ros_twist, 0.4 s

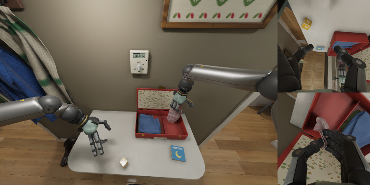R 613 -254 191, 1 0 -100, -58 81 -1, 0, tips 0 -7 142, 23 6 145, 0 11 146, -23 8 145. L 391 204 193, 0 -57 -82, 100 0 0, 49, tips 0 34 145, 23 -103 129, 0 -32 147, -23 -102 129. Base. Camera 141 6 724, 77 4 -64, 5 -100 0

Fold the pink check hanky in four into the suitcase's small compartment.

right_twist: {linear: {x: -0.066, y: -0.002, z: -0.086}, angular: {x: 0.00, y: -0.15, z: 0.18}}
right_gripper: {position: 0.000}
right_thumb: {thumb_x: 0.000, thumb_y: 0.000, thumb_z: 0.000}
right_index: {index_x: 0.000, index_y: 0.000, index_z: 0.000}
right_middle: {middle_x: 0.000, middle_y: 0.000, middle_z: 0.000}
right_ring: {ring_x: 0.000, ring_y: 0.000, ring_z: 0.000}
left_twist: {linear: {x: 0.000, y: 0.000, z: 0.000}, angular: {x: 0.00, y: 0.00, z: 0.00}}
left_gripper: {position: 0.049}
left_thumb: {thumb_x: 0.000, thumb_y: 0.000, thumb_z: 0.000}
left_index: {index_x: 0.000, index_y: 0.000, index_z: 0.000}
left_middle: {middle_x: 0.000, middle_y: 0.000, middle_z: 0.000}
left_ring: {ring_x: 0.000, ring_y: 0.000, ring_z: 0.000}
cmd_vel: {linear: {x: 0.000, y: 0.000}, angular: {z: 0.000}}
